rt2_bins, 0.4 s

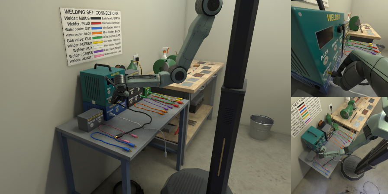R 608 186 947, 52 5 -85, -3 -100 -7, 7, tips 23 37 149, 21 72 150, 8 54 76, -13 52 67. Base. Camera -163 1213 1480, 43 -83 -37, -89 -46 0

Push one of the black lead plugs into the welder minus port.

0 131 127 128 127 129 130 255 128 128 128 128 128 128 128 128 128 128 128 128 128 128 128
